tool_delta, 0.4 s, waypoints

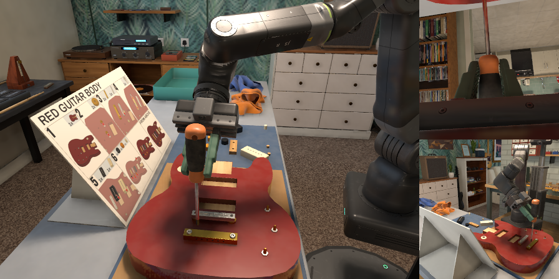R -21 259 387, -17 60 -78, 98 0 -21, 27. Camera 471, 0 47 88, 100 0 0

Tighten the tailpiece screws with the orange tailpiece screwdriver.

R504550498458499469473
